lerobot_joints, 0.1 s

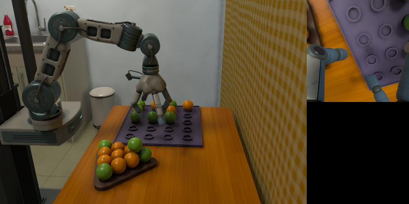R joints 62 -70 19 93 1 68 -14, 531 -92 129, 0 0 -100, 93 37 0, 58, tips 0 -39 157, 124 0 138, 0 39 158, -124 0 138. Torso joints 464. Base. Camera 650 -1096 580, -10 92 -37, 99 10 -3
{"j1.pos": 61.8, "j2.pos": -69.8, "j3.pos": 18.6, "j4.pos": 93.2, "j5.pos": 0.6, "j6.pos": 68.4, "j7.pos": -14.3, "grip.pos": 36, "thumb_x.pos": 0.0, "thumb_y.pos": -38.5, "thumb_z.pos": 157.3, "index_x.pos": 123.8, "index_y.pos": 0.0, "index_z.pos": 138.4, "middle_x.pos": 0.0, "middle_y.pos": 38.6, "middle_z.pos": 157.7, "ring_x.pos": -123.6, "ring_y.pos": 0.0, "ring_z.pos": 138.3, "t1.pos": 464.4, "forward.pos": 0.0, "left.pos": 0.0, "turn_left.pos": 0.0}

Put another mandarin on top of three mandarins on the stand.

{"j1.pos": 57.7, "j2.pos": -72.2, "j3.pos": 21.7, "j4.pos": 89.5, "j5.pos": 0.0, "j6.pos": 68.9, "j7.pos": -7.4, "grip.pos": 36, "thumb_x.pos": 0.0, "thumb_y.pos": -38.4, "thumb_z.pos": 157.3, "index_x.pos": 124.0, "index_y.pos": 0.0, "index_z.pos": 138.0, "middle_x.pos": 0.0, "middle_y.pos": 39.0, "middle_z.pos": 157.6, "ring_x.pos": -123.7, "ring_y.pos": 0.0, "ring_z.pos": 138.2, "t1.pos": 464.7, "forward.pos": 0.0, "left.pos": 0.0, "turn_left.pos": 0.0}
